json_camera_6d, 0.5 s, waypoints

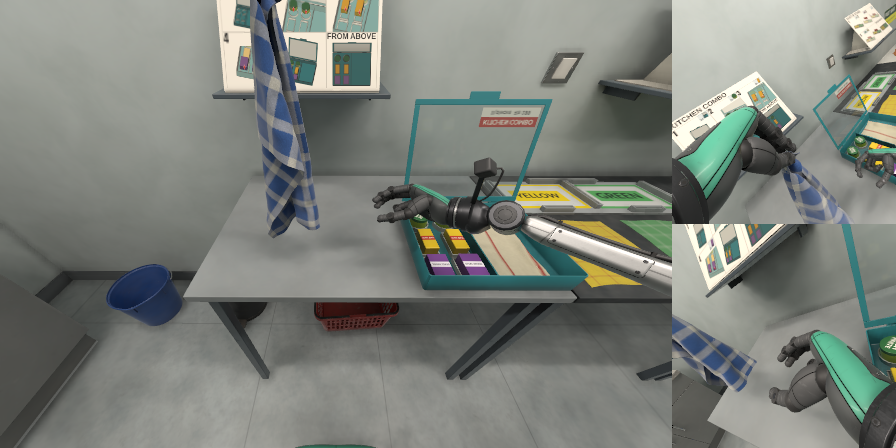R 100 -32 495, -93 29 24, 0 -65 76, 41, tips 15 19 124, 24 75 125, 6 75 126, -10 40 66, -21 39 60. L -84 -309 271, 39 55 73, -45 81 -37, 0, tips 15 -35 126, 24 -47 125, 5 -48 126, -10 -43 56, -22 -42 51. Base. Head 0 33. Camera 490, 0 -76 -66
{"right": {"position": [0.100, -0.032, 0.495], "rotation": [-0.373, -0.701, -0.608, -0.005, -0.654, 0.757], "gripper": 0.041, "thumb": [0.015, 0.019, 0.124], "index": [0.024, 0.075, 0.125], "middle": [0.006, 0.075, 0.126], "ring": [-0.010, 0.040, 0.066], "little": [-0.021, 0.039, 0.060]}, "left": {"position": [-0.084, -0.309, 0.271], "rotation": [0.801, 0.184, -0.570, -0.451, 0.812, -0.371], "gripper": 0.000, "thumb": [0.015, -0.035, 0.126], "index": [0.024, -0.047, 0.125], "middle": [0.005, -0.048, 0.126], "ring": [-0.010, -0.043, 0.056], "little": [-0.022, -0.042, 0.051]}, "base": [0.000, 0.000, 0.000], "head": [0.002, 0.575]}

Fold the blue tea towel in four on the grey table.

{"right": {"position": [0.100, -0.032, 0.495], "rotation": [-0.373, -0.701, -0.608, -0.005, -0.654, 0.757], "gripper": 0.041, "thumb": [0.015, 0.019, 0.124], "index": [0.024, 0.074, 0.126], "middle": [0.006, 0.075, 0.126], "ring": [-0.010, 0.040, 0.066], "little": [-0.021, 0.039, 0.060]}, "left": {"position": [-0.084, -0.309, 0.271], "rotation": [0.801, 0.184, -0.570, -0.451, 0.812, -0.371], "gripper": 0.000, "thumb": [0.018, -0.063, 0.115], "index": [0.021, -0.041, 0.121], "middle": [0.005, -0.036, 0.120], "ring": [-0.010, -0.043, 0.056], "little": [-0.021, -0.041, 0.051]}, "base": [0.000, 0.000, 0.000], "head": [0.001, 0.575]}
